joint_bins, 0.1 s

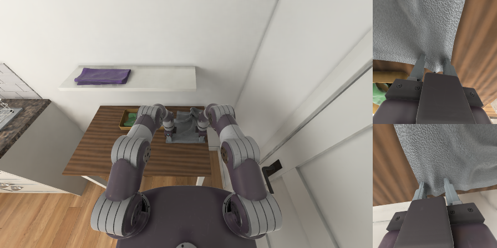R joints -10 68 15 63 0 33 -80, 543 -104 16, 1 0 -100, 100 0 1, 45. L joints -9 66 20 60 0 34 -90, 543 112 16, 0 0 -100, -99 15 0, 46. Torso joints 817. Base. Head 0 52. Camera 17 0 846, 61 0 -79, 0 -100 0

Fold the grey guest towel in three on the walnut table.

128 128 128 128 128 128 128 114 128 128 128 128 128 128 128 113 128 128 128 128 128 128
